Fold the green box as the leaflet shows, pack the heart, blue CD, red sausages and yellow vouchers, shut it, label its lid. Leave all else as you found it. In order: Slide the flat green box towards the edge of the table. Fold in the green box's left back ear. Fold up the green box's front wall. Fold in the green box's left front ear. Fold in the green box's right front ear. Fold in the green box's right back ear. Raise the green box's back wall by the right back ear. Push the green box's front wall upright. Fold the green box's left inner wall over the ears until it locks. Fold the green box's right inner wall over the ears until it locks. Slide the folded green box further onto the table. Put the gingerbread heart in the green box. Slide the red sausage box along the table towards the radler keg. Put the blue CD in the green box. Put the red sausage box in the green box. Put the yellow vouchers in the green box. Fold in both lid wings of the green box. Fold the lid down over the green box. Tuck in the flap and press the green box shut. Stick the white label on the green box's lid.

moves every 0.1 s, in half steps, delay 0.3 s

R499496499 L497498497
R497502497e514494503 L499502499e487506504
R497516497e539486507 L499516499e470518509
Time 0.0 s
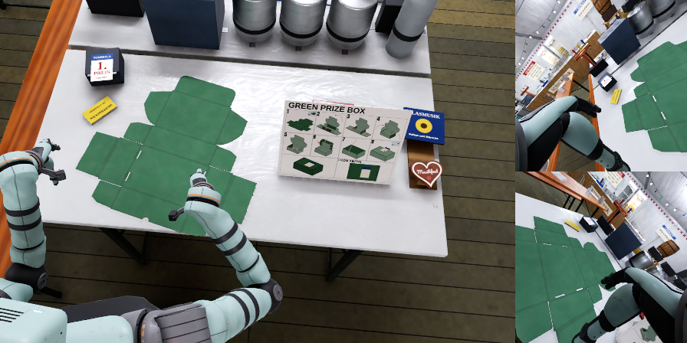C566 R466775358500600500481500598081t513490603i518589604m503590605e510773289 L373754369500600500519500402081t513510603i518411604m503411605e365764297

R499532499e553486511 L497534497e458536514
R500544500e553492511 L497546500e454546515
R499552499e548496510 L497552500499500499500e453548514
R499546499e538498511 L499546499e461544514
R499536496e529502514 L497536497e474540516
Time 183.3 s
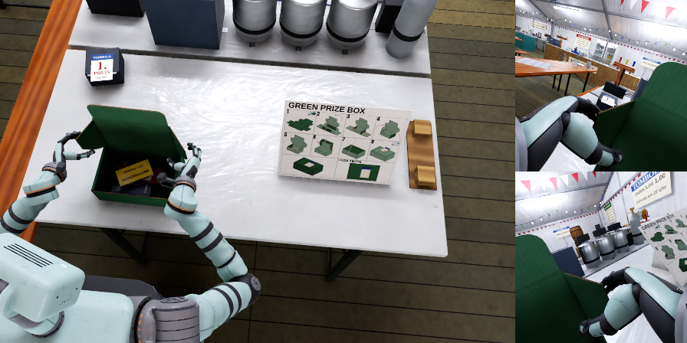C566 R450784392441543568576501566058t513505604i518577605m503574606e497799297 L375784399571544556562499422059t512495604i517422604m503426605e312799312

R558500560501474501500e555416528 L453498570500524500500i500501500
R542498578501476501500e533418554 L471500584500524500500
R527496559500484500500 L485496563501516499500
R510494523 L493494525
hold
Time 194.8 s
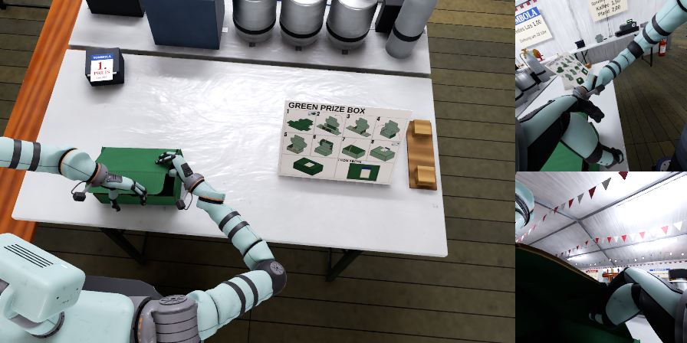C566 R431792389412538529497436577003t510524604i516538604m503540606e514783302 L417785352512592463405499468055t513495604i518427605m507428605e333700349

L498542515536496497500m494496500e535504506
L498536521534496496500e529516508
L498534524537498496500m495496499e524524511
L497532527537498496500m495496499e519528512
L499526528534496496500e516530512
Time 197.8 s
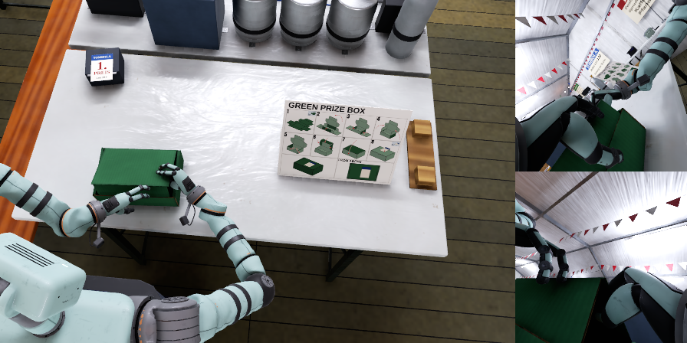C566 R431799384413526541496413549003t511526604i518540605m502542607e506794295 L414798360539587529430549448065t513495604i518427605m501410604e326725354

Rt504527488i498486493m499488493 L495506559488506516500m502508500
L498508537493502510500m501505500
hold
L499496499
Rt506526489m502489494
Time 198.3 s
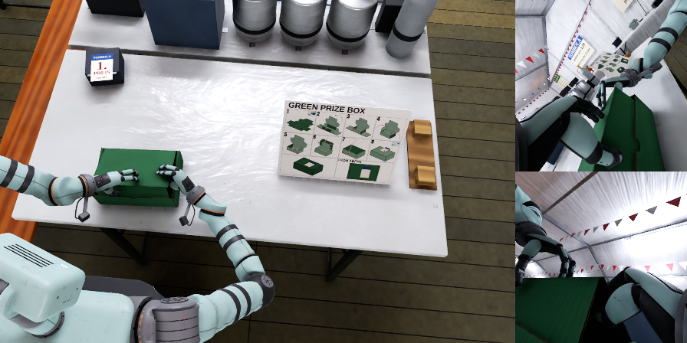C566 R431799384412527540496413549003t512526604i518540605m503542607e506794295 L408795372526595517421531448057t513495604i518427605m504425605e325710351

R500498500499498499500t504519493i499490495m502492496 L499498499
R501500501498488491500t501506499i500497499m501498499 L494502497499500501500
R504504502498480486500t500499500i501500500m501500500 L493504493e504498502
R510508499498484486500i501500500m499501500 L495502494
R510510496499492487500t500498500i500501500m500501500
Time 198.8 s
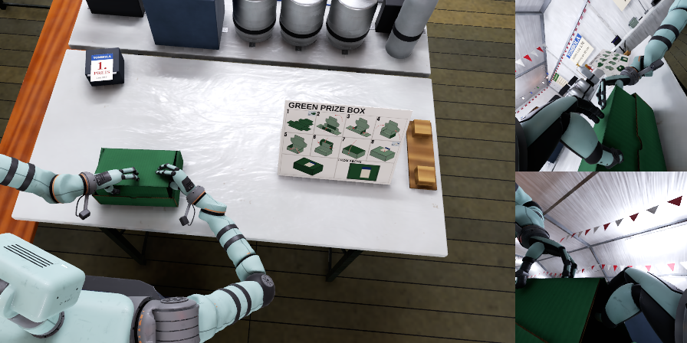C566 R431799384412529537492413549004t512526604i516542605m503543608e508791297 L408796372525595517421530447056t513495604i518427605m504426605e325710351

R510510493499496490500t500498499i500503500m500501499
R519506494500496492500t500496500i500509500m500507499 L499498496498500504500
R543500490t501491499i500518498m500514497 L496508493491500514500
R563490486t501490500i500517496m501516496 L493516490485500522500
R563474483t501491500i500513498m502510497 L493516490483500526500
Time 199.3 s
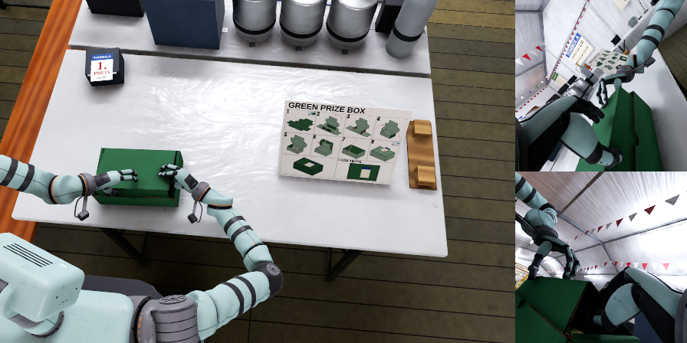C566 R434802383412538529479415549016t511520604i517547607m502549608e512785301 L407797371524596516420529447056t513495604i518427605m504426605e326708350

R554460485i500503500m501502499 L492518491483500529500
R542446486t500502501i500498502 L492520494483500529500
R530444489t500505501m500497501 L493516495483500526500
R514464492t500507501 L496508496489500515500
Rt500506500 Li500502500
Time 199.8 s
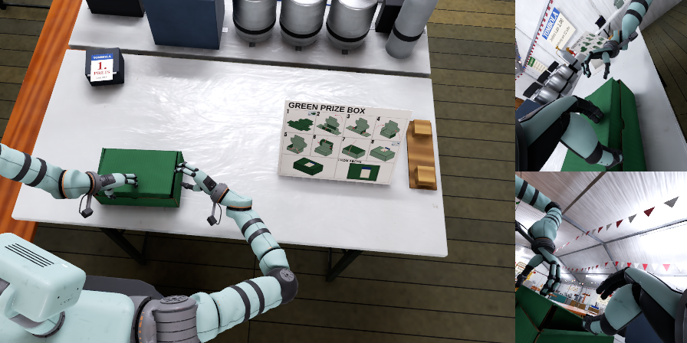C566 R449795379412539529478415549038t513511604i517561605m503561605e522776295 L405802369501600501417501445057t513495604i517425605m504426605e344698348

R496496498 L496498498
Li501502500
hold
hold
L500506497
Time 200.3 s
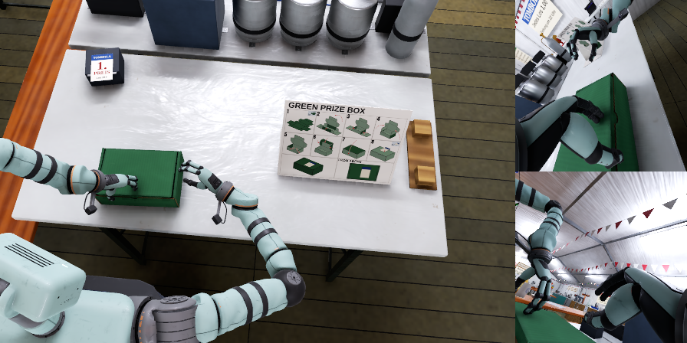C566 R451791379412539528478415548029t513518605i517560605m503560605e524773294 L404804368494600496417493445057t513495604i518426605m504426605e350696347

L499516496
L497516497
hold
Li499499500
hold
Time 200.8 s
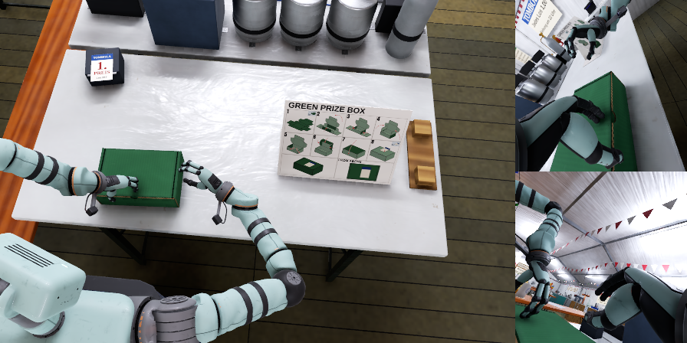C566 R451791378412539528478415548029t513518605i517559605m503560605e524773294 L404806368494600496417493445056t513495604i518427605m504426605e350698348

Lm499500501
hold
R499496499
L496498498
hold
L496500498
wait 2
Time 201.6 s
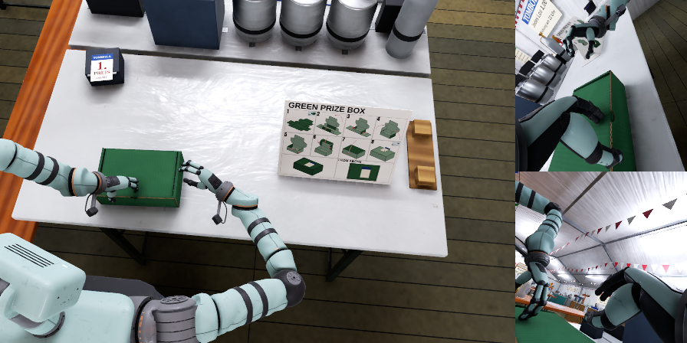C566 R451791379412539528478415548029t513518605i517559605m503560605e524773294 L404806368494600496417493445056t513495604i517427605m503426606e349698348

Rt500504500i500496500m500496500 L497466500t500496500i500504500m500503500
Rt500504499i500497499m500498499 L497438500t500490500i500510500m500509500
Rt501513497i500492498m500495498 L497452497t500487500i500513500m500512499
Rt500502500i500499500m500499500 Lt500499500i500502500m500503500
Rt501509498i500494499m500497500 L499496499t500491499i500505499m500503499
Rt499496501i500502501m500500501 Lt500499500i500502500m500502500
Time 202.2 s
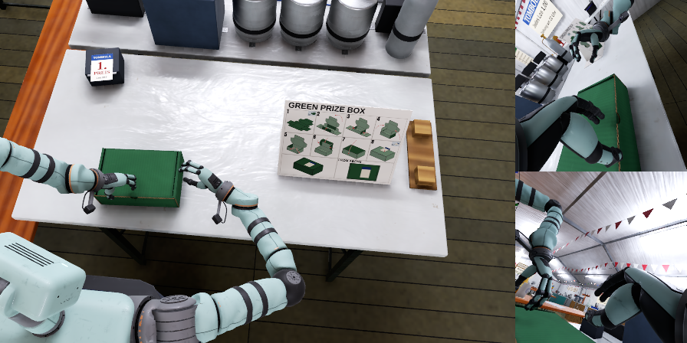C566 R451791379412539528478415548024t513521605i517557605m504557605e524773294 L404800369494600496417493445049t513492604i517431605m503429606e349692345

Lt500496500i500504500m500505500
Lt500500501i500500501m500502500
Lt501487498i500507499m500503499
R497494497 Lt500499500i500501500m500502500
Lt500493499i500505499m500503500
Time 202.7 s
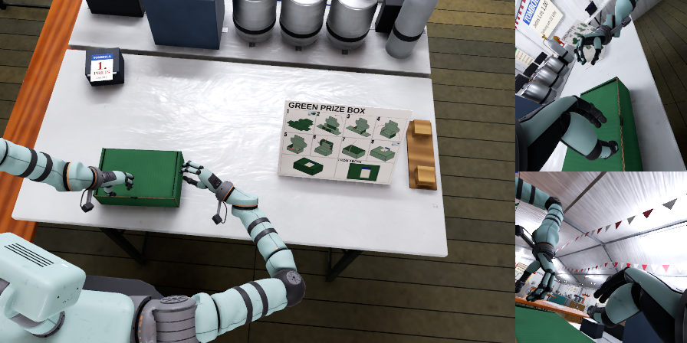C566 R451791379412539528478415548018t513524604i517555605m504555605e524773294 L404798368494600496417493445032t513483604i517439605m503438605e349691344

Lt499504501i500498501m500501501
hold
Lm500499500
L500498497t500502500
L513502493502502496500
L533506486503504489500e486534521
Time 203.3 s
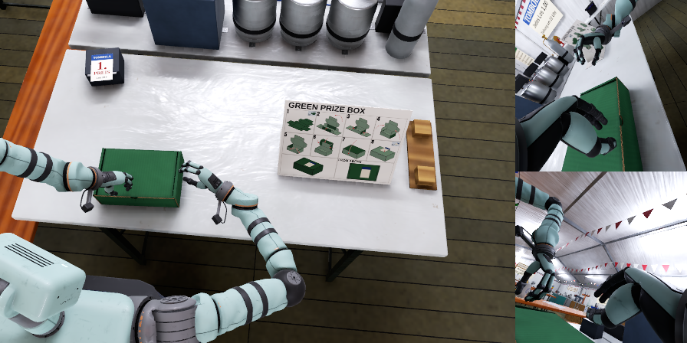C566 R451790379412539528478415548020t512523604i517555605m504555605e524773294 L404798368494600496417493445027t512480605i517441606m503441605e349691344

L550506481505504482500e468556533
L559504481506502480500e455578539
Re499502501 L553496489508498482500e440598539
L536492497508492488500e428612534
L508488506506490497500e420620522
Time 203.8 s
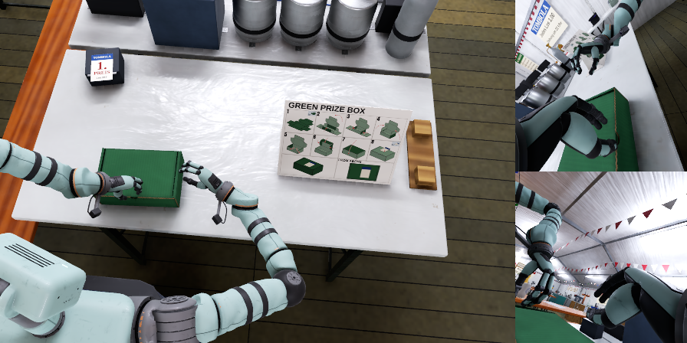C566 R451790379412539528478415548020t512523604i517555605m504555605e524773294 L415800365505600499415503447028t512481605i517441606m503440605e344701350

L478490512501492507500e418618508
L456492514497496511500e420606492
L444496510494500514500e431590484
L442498507491504514500e443574479
L449498504492506512500e455556481
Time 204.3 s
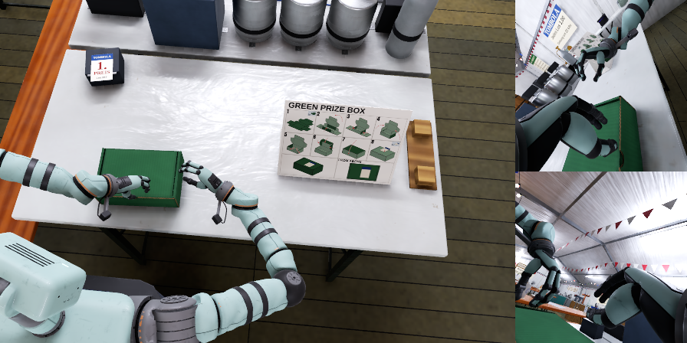C566 R451790379412539528478415548020t512523604i517555605m504555605e524773294 L415798367503600502419504442028t512481605i517441606m503440605e323731354

L465498500495506507500e474534486
L485498498497502503500e489516494
hold
hold
L500498497
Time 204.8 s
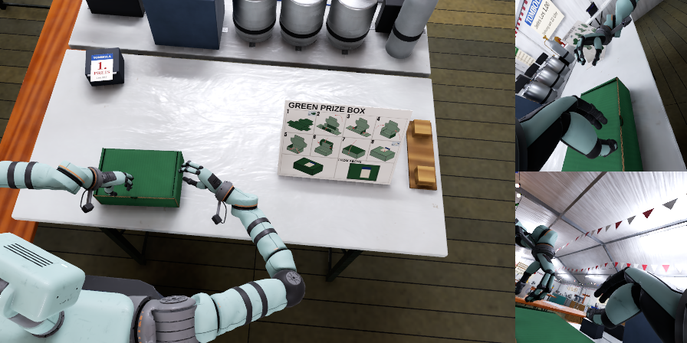C566 R451790379412539528478415548020t512523604i517555605m504555605e524773294 L403798368495600496417493445028t512481605i517441606m503440605e313743350

hold
B505499500
B517498500
R500500503 B532497499
B543495499
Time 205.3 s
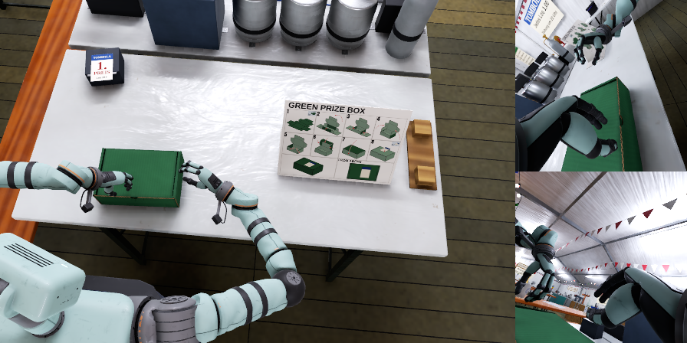C566 R451790379412539529478415548020t512523604i517555605m504555605e525773295 L404798368495600496417493444028t512481605i517441606m503440605e313743351

B549494499
B550494499
B545495499
B536496499
B522497499
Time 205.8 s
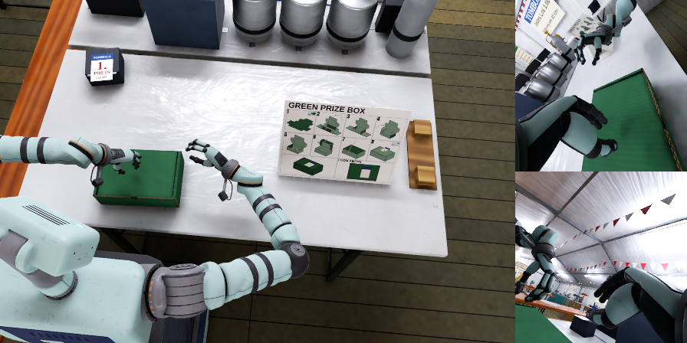C566 R456791403412539529478416549020t512523604i517555605m504555605e529773317 L409799393494600495417493445028t512481605i517441606m503440605e318744373

hold
hold
hold
hold
hold
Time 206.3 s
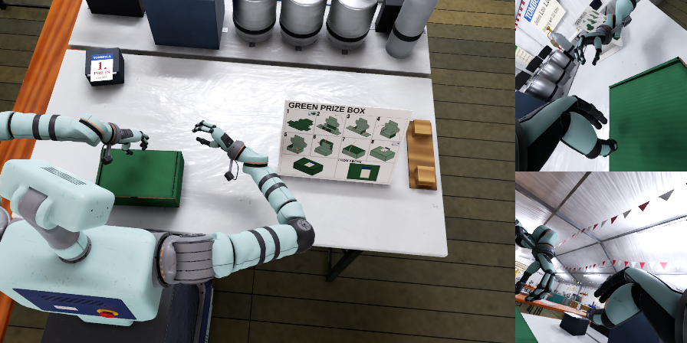C566 R459790411413539529478415548020t512523604i517555605m504555605e532773326 L411798402494600496417493445028t512481605i517441606m503440605e320743384

hold
hold
hold
hold
hold
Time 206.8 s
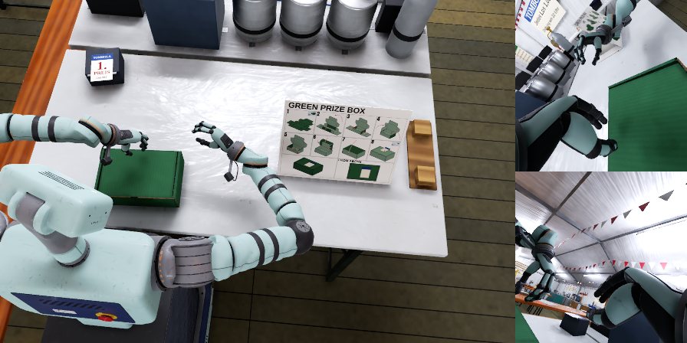C566 R459791412413539529478415549020t512523604i517555605m504555605e531773326 L411798402494600496417493445028t512481605i517441606m503440605e320743384

L484498521510490496500
L469498540519480491500
L463498545523476490500
L463498545525476488500
L464500547525476488500
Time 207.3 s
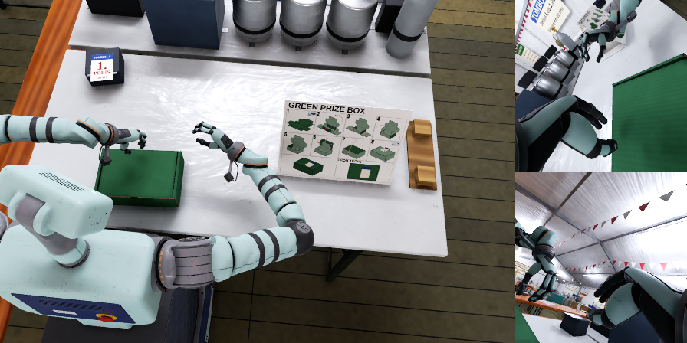C566 R459790412413539529478415549020t512523604i517555605m504555605e531773326 L408798406498600502421500439028t512481605i517441606m503440605e317745382

L464500547526474490500
L466500545524474491500
L466498545523476490500
L464500547525476488500
L466500545526476490500
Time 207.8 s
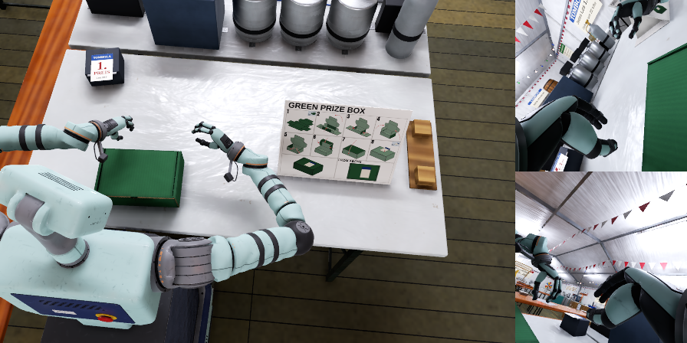C566 R458790412413539529478415549020t512523604i517555605m504555605e531773326 L399799419504597523437520425028t512481605i517441606m503440605e310751377

L466500545524476491500
L467500547524476491500
L467500547526476490500e503536486
L467500544525476488500e506534489
L467500544525476488500e512536489
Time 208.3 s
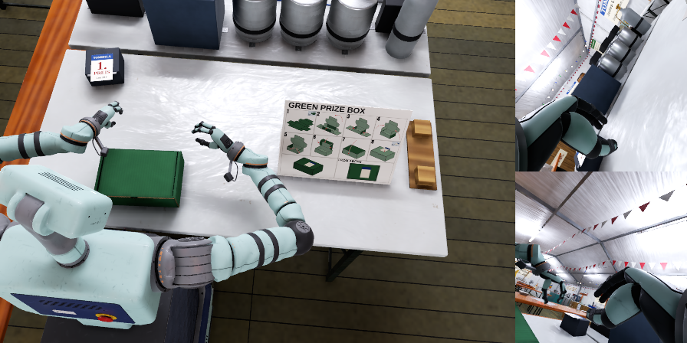C566 R458790412413539529478415549020t512523604i517555605m504555605e531773326 L390799433505589545457543420028t512481605i517441606m503440605e307760372

L467500547526474490500e516538491
L467500547524474491500
L467502547523476490500
L467500547525476488500
L468500545526476490500
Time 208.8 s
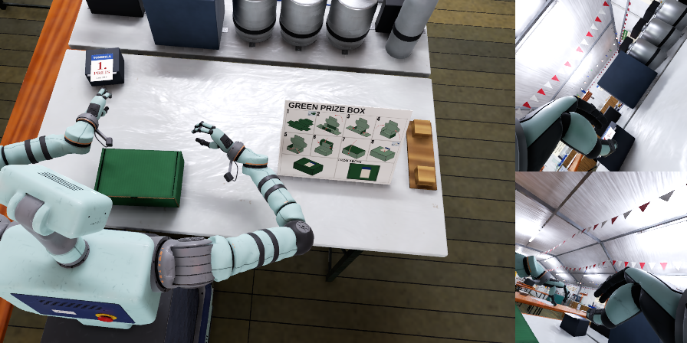C566 R458790412413539529478415549020t512523604i517555605m504555605e531773326 L380799448500575566484565426028t512481605i517441606m503440605e310772368

L468500548524476491500
L470500544522476491500e541520509
L482500525514486495500
L494496505506496497500
L499496499
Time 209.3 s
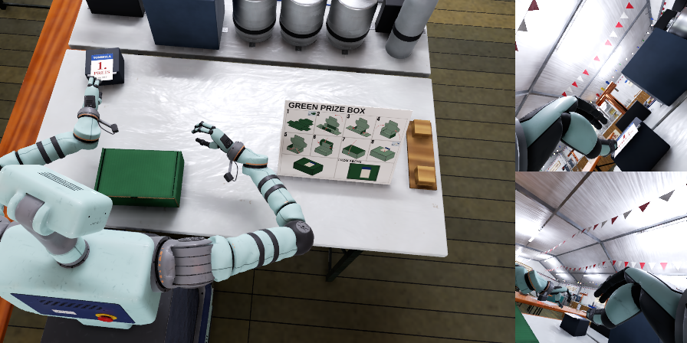C566 R458790412413539529478415549020t512523604i517555605m504555605e531773326 L371800462490559580506581441028t512481605i517441606m503440605e318780368

hold
L500500500
L498512510500498500500
L495526521
L495532527
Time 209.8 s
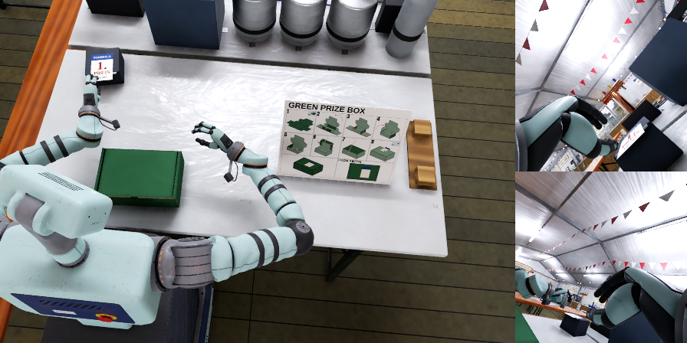C566 R458790411413539529478415549020t512523604i517555605m504555605e531773326 L370800463489557581508582443028t512481605i517441606m503440605e319780368

L495532527
L492528529
L493520534
L493512539
L493508539
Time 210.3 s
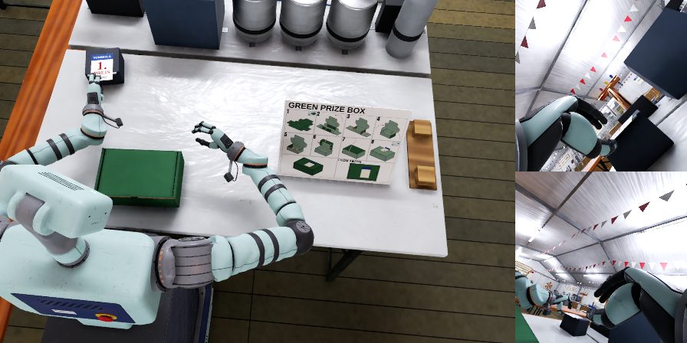C566 R458790412413539529478415549020t512523604i517555605m504555605e531773326 L369809471488557581508582443028t512481605i517441606m503440605e326781370

L496502522
hold
hold
hold
hold
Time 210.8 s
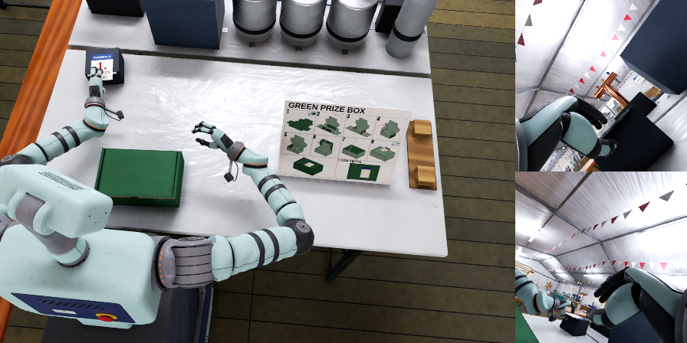C566 R459790412413539529478415549020t512523604i517555605m504555605e531773326 L368811479488557581508582443028t512481605i517441606m503440605e332780374

L499496499t500494500i500507499m500505500
hold
Lm500505500
Lt500495500i500504500m500505500
Lt500496500i500504500m500505500
Lt500496500m500505500
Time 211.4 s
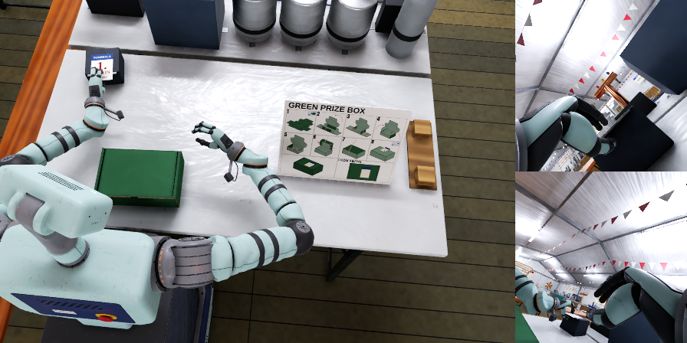C566 R459790412413539529478415549020t512523604i517555605m504555605e531773326 L368811479488557581508582443019t512476605i517446605m503444605e332780374

Lt500495500i500504500m500505500
Lt500495500i500504500m500505500
Lt500495500i500504500m500505500
Lt500495500i500505500
Li500499500m500500499
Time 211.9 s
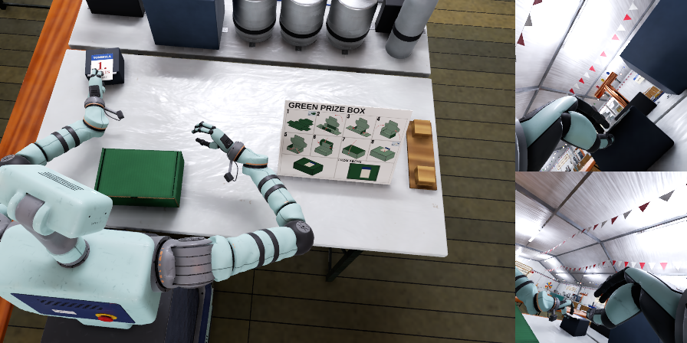C566 R458790412413539529478415549020t512523604i517555605m504555605e531773326 L368811479488557581508582443008t513471605i517451605m503451605e332780374

Lt501494497i500503498m501503498
Lt501489496i500507497m501505498
Lt501487494i500511496m501507497
Lt501489496
Lt501491496m500507497
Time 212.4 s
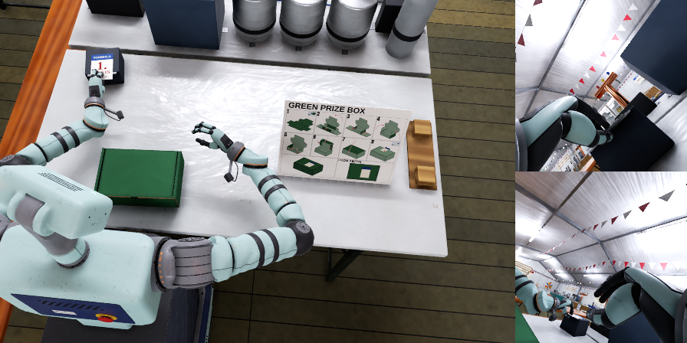C566 R459790411413539529478415548020t512523604i517555605m504555605e531773326 L368811479488557581508582443002t513466604i517453605m503452605e332780374

hold
Li498509496
hold
hold
hold
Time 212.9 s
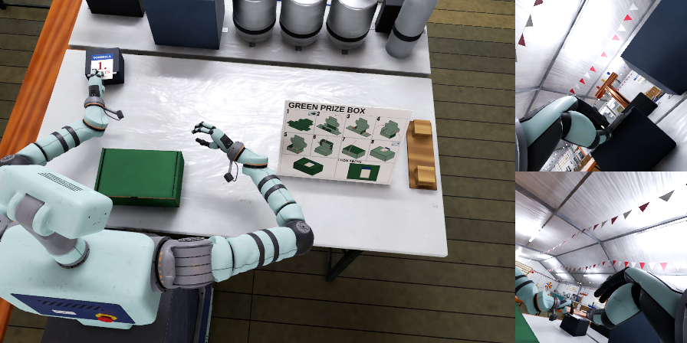C566 R459790411413539529478415548020t512523604i517555605m504555605e531773326 L368811479488557581508582444000t513465603i519454605m504453605e332779374

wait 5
L499488493e493492504
L500472489
L501448480
L503430473
L502426476t501492497
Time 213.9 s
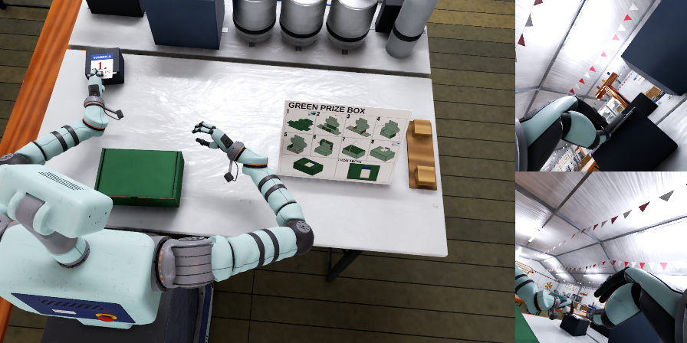C566 R458791412413539529478415549020t512523604i517555605m504555605e531773326 L368809479488557581508582443000t513464603i517456604m503455605e330778374

L501426480m500503498e473478503
L499426484e476474506
L501430486e483478505
L500456492e493488504
L499484496e501496504
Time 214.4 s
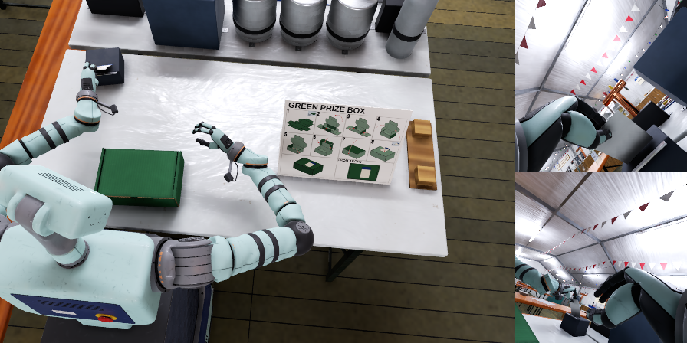C566 R459790412413539529478415549020t512523604i517555605m504555605e531773326 L368790473488557581508582443000t513464603i517456604m503456604e321774373

hold
hold
B500499501
B497494507
B491484518
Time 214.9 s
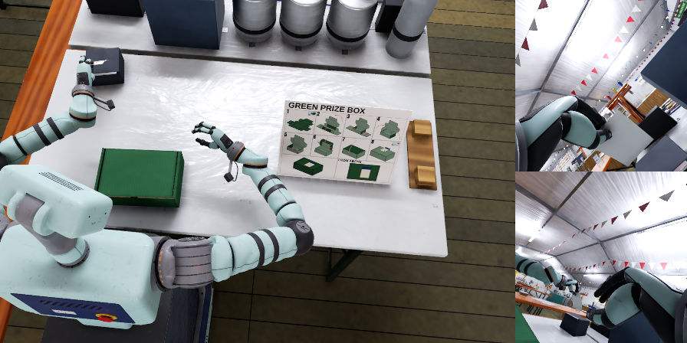C566 R458790412413539529478415549020t512523604i517555605m504555605e531773326 L369784472488557581508582443000t513464603i517456604m503456604e319772374

B484473530
B479462541
B476454550
B473448557
B472445560
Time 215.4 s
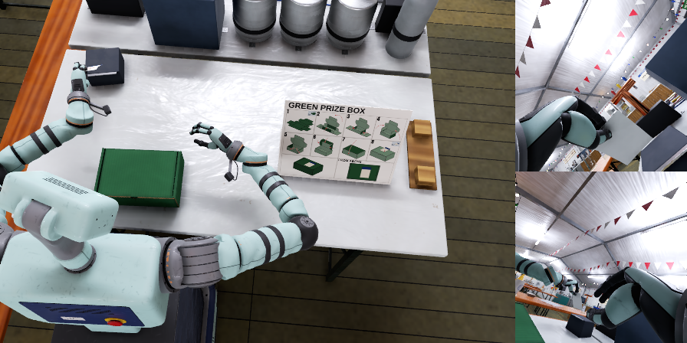C566 R457790410411539523475415547020t512523604i517555605m504555605e536773328 L364785464483558580513582444000t513464603i517456604m503456604e321772365

B472445560
B473448558
B475453552
B479460543
B484470533
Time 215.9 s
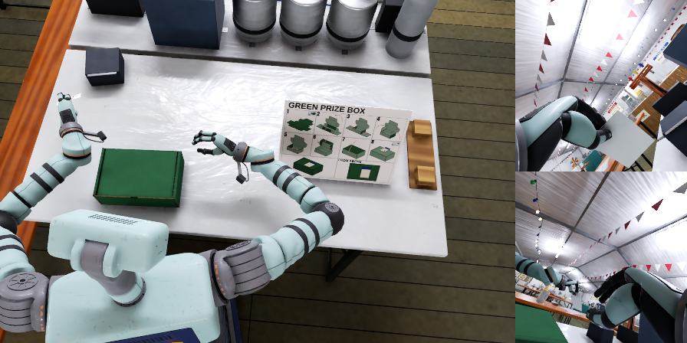C566 R460790401408539501465415540020t512523604i517555605m504555605e555773342 L356784431464557574525582449000t513464603i517456604m503456604e339772323

Lt500492497 B490481521
B496492509
hold
hold
hold
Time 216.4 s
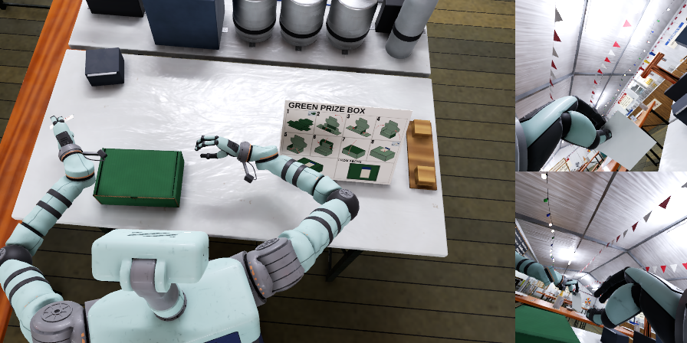C566 R462790398408539491461415536020t512523604i517555605m504555605e562773350 L355784416456557569530582452000t513464603i517456604m503456604e350772307

hold
hold
hold
hold
hold
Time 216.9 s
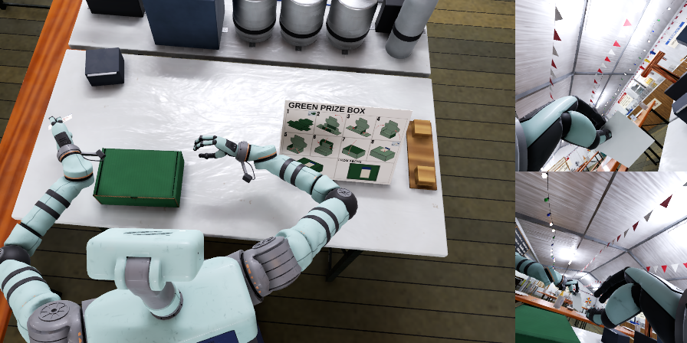C566 R462790398408539491461415535020t512523604i517555605m504555605e562773350 L355784417456557569531582452000t513464603i517456604m503456604e349772307

hold
R493496493503498486500 L539494475500508500500
R486496488505496471500 L580490454501518499500
R485496487507496466500 L591488446501520499500e492514477
R485496487507496466500 L590492444500520497500e494512481
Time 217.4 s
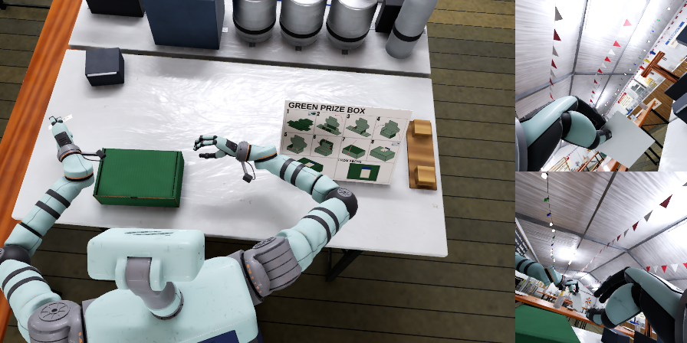C566 R461791398410543491457417535020t512523604i517555605m504555605e563771351 L358784415458557570529582451000t513464603i517456604m503456604e349773305

R485496487506496465500 L591494446500522497500e498514483
R484496488506496465500 L591494446501524499500e502514485
R482496487506494468500 L591494446501524499500e502514487
R484498485506494468500 L591494446500524497500
R484498485506496465500 L591498446500526497500
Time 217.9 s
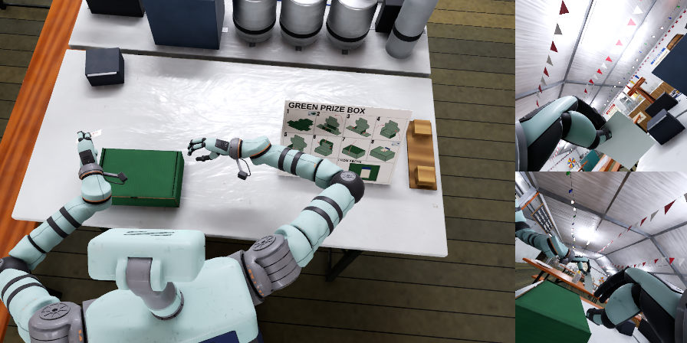C566 R457791395429570491431433528020t512523604i517555605m504555605e563754358 L384783401474557578521582446000t513464603i517456604m503456604e348777300

R482496487506496465500 L590502447500528497500e509514495
R482496487507494466500 L591506449500528497500e511512500
R482498487507494466500 L586508451501526499500e514512503
R482498487506496465500 L552504468501516499500
R482498487506496465500 L519500488
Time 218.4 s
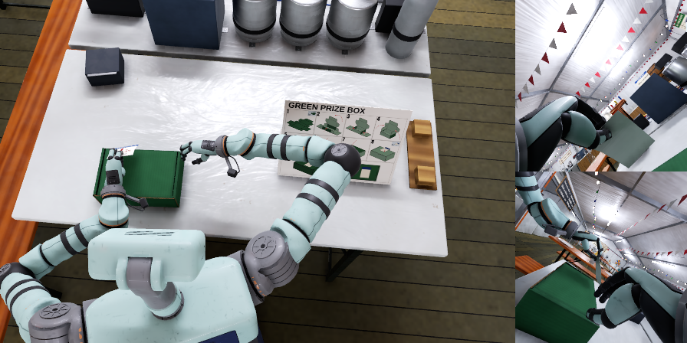C566 R453792391454588493413456521020t512523604i517555605m504555605e555732367 L409783387494558581509582443000t513464603i517456604m503456604e351782298

R482498487507496466500
R482498487509496465500 Lt499492497i500508496m500502499
R484498485507494463500
R485498487506496468500
R490498493505498479500
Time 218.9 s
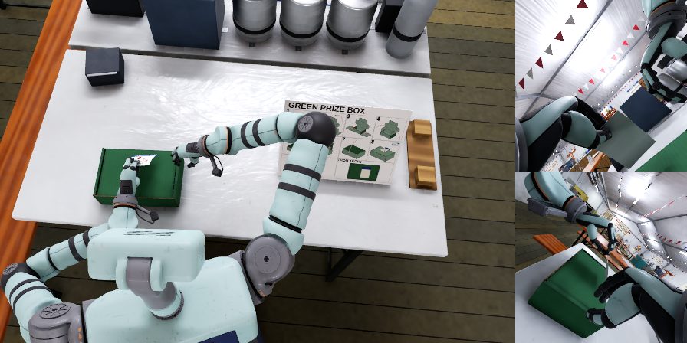C566 R449794388484599497402485516020t512523604i517555605m504555605e532706372 L417784383500557582506582443000t513465603i517456604m503456604e352783298

L500496497
hold
hold
hold
hold
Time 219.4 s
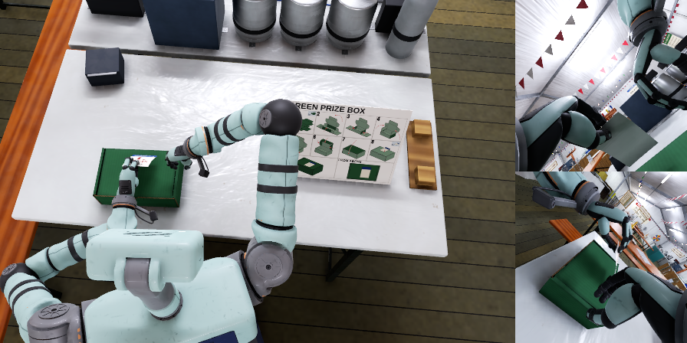C566 R447794387500600500401500514020t512523604i517555605m504555605e517695370 L416784383500557582506582443000t512465603i518457604m503455604e352783298

L501518499
L504538499500498500500
L503538489
R496498498 L501532477e499510484
R463504501 L501530475
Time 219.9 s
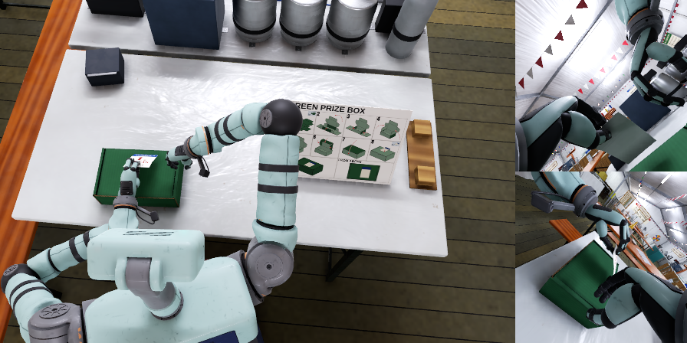C566 R447794387500600500401500513020t512523604i517555605m504555605e517695370 L417788383500557582506582443000t512465603i518457604m503455604e353785297

R428510504500498500500 L500532476
R411514503 L498534480
R411516503 L498536483
R415522502 L501534486e503508489
R422530498 L502532490e503506494
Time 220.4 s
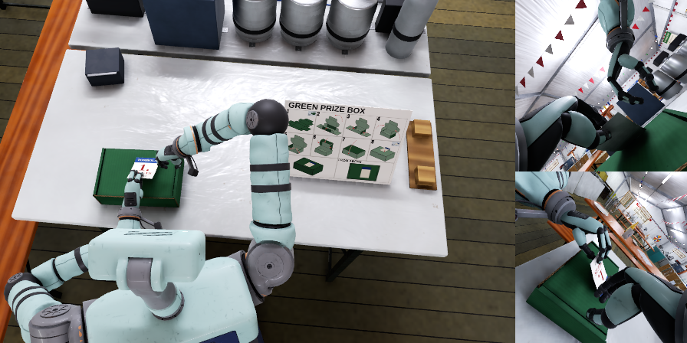C566 R435796388500600500401500513020t512523604i517555605m504555605e504698371 L417798378499557582506582443000t512465603i518457604m503455604e353789291

R445530499 L503520494
R472528499 Lt501492498i499507498m501504499
R490524498
R500522497
R501522499 Lt501491497i500508497m500505498
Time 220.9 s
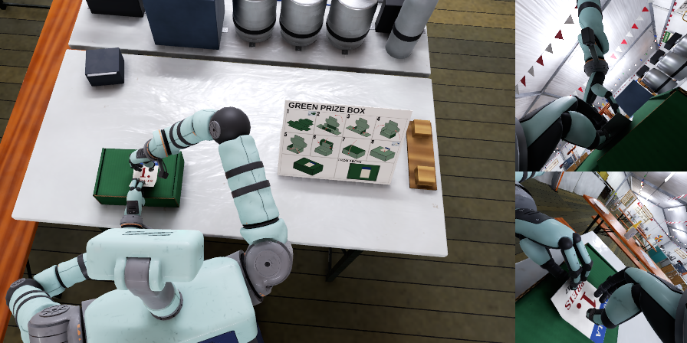C566 R417804389500600500401500513020t512523604i517555605m504555605e488707371 L417805376499557582506582443000t512465603i518457604m503455605e354791289

R504524499
R504526499 Lt501489496
Rm500502501
Rt501501501i501501501
hold
